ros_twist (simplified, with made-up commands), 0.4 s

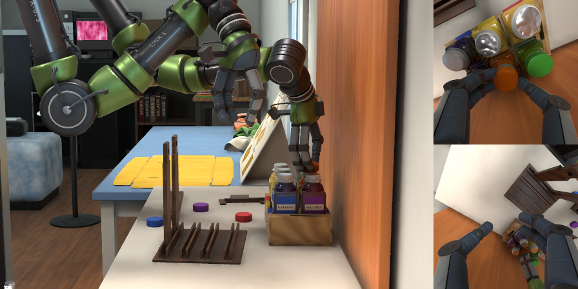R 488 -221 283, 0 0 -100, -64 77 0, 41, tips 0 -30 145, 12 28 147, -12 29 146. L 645 0 155, 11 -3 -99, 51 86 3, 29, tips 0 25 145, 12 -22 146, -12 -21 146. Base. Camera 475 -1487 425, -2 99 -15, 100 2 0

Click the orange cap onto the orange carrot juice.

right_twist: {linear: {x: 0.000, y: 0.000, z: 0.000}, angular: {x: 0.00, y: 0.00, z: 0.00}}
right_gripper: {position: 0.041}
right_thumb: {thumb_x: 0.000, thumb_y: 0.000, thumb_z: 0.000}
right_index: {index_x: 0.000, index_y: 0.000, index_z: 0.000}
right_middle: {middle_x: 0.000, middle_y: 0.000, middle_z: 0.000}
left_twist: {linear: {x: -0.002, y: 0.000, z: -0.011}, angular: {x: -0.12, y: 0.07, z: 0.00}}
left_gripper: {position: 0.015}
left_thumb: {thumb_x: 0.000, thumb_y: 0.000, thumb_z: 0.000}
left_index: {index_x: 0.000, index_y: 0.000, index_z: 0.000}
left_middle: {middle_x: 0.000, middle_y: 0.000, middle_z: 0.000}
cmd_vel: {linear: {x: 0.000, y: 0.000}, angular: {z: 0.000}}
